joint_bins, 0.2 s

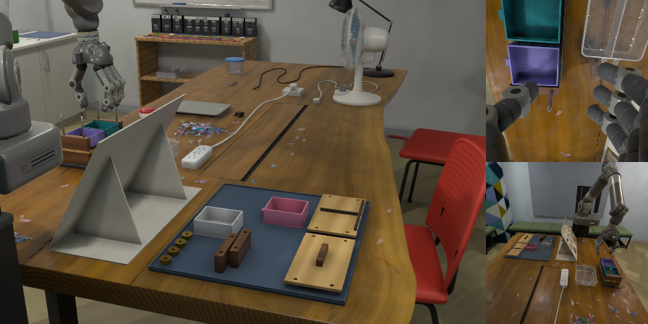R joints -33 36 -25 95 -2 62 77, 622 128 198, 1 -5 -100, 0 -100 5, 68, tips 0 -47 176, 30 44 178, 0 44 178, -30 40 179. Torso joints 751. Base. Camera -765 -788 609, 89 30 -35, 32 -95 0

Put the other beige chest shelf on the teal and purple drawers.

140 121 125 128 123 135 112 191 128 119 128 128 138 128 128 142 127 128 142 127 128 128 128 128
